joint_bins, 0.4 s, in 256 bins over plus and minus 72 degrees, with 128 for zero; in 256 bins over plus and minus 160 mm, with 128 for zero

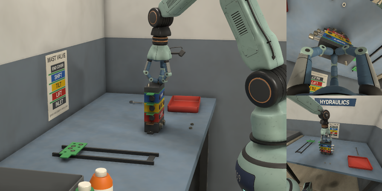R joints 60 13 103 10 57 -125, 232 -397 185, 1 -4 -100, 49 87 -3, 7, tips 0 -12 133, 10 6 133, -10 6 133. Torso joints 199. Base. Camera 583 1232 505, -17 -96 -22, -98 17 0

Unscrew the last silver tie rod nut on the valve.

128 128 128 129 128 60 0 128 120 135 138 134 138 118 134 138 128 128 128 128
